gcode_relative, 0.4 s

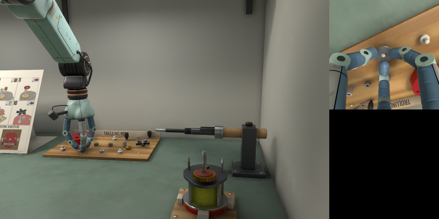R 570 253 34, 1 1 -100, 61 79 1, 21, tips 0 -21 147, 17 9 147, -13 8 147. Base. Camera -31 -373 309, 86 47 -20, 47 -88 -3

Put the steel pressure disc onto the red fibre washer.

G91 G1 X-0.1 Y-0.7 Z5.2 A0.0 B0.0 C0.0 S3.0
M100 (thumb) 0.0 7.1 -2.0
M100 (index) -9.1 -5.6 -3.6
M100 (middle) 5.3 -3.0 -3.8
